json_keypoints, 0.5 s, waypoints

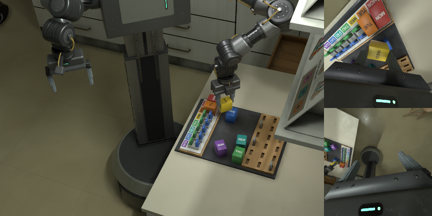R 542 -327 521, 0 0 -100, 0 -100 0, 110. L 379 250 119, 0 0 -100, -13 99 0, 51. Base. Camera 1781 -226 1606, -69 10 -71, 22 97 -7
{"right": {"points": [542.1, -326.5, 641.0, 542.1, -261.6, 521.0, 542.1, -391.6, 521.1]}, "left": {"points": [379.1, 249.7, 238.6, 374.4, 285.3, 118.7, 383.3, 215.2, 118.4]}, "base": [0.0, 0.0, 0.000]}

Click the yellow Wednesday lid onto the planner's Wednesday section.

{"right": {"points": [542.3, -326.8, 640.7, 542.3, -261.8, 520.7, 542.3, -391.8, 520.7]}, "left": {"points": [368.3, 183.3, 236.7, 383.8, 208.6, 116.6, 351.6, 158.4, 116.7]}, "base": [-0.1, 0.0, 0.000]}
